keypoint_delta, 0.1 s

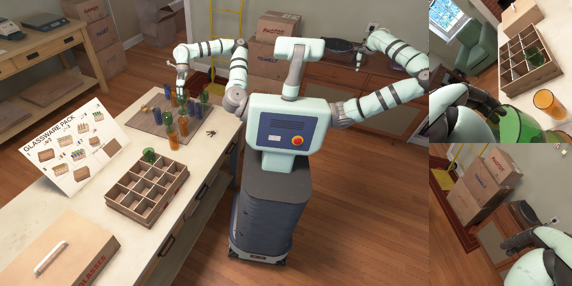R 711 614 1153, 0 100 0, 16 0 99, 81, tips 13 -10 103, 18 89 104, 3 90 105. L -177 709 1048, 1 100 1, 2 -1 100, 48, tips 13 -8 104, 19 -68 105, 3 -69 105. Base. Camera 1768, -1 71 70, 100 1 0

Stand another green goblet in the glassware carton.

R499500500501499501501499501 L474498455500501484498500513t502481497i499513498m501508498 B500500500
